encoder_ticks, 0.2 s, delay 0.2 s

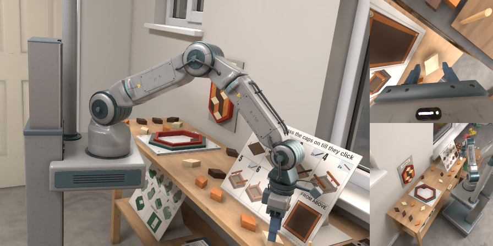R joints 42 53 -9 79 10 49 -15, 473 -453 44, 1 1 -100, -63 -77 -1, 57. Torso joints 482. Base. Camera -51 -1260 585, 27 92 -27, 96 -26 9
2531,2654,1946,2943,2165,2604,1874,57,482,0,0,2048

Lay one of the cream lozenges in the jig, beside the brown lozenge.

2533,2657,1948,2947,2164,2596,1867,57,482,0,0,2048
